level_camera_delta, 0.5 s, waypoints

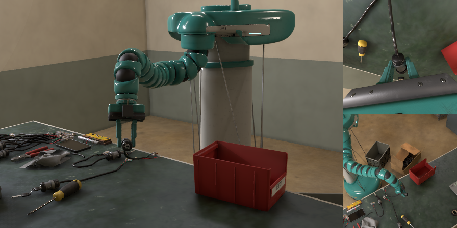R -153 410 1221, -1 90 -43, 97 11 21, 31. Camera 548, -1 25 97, 100 3 0

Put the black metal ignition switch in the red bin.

R522371487481503508490
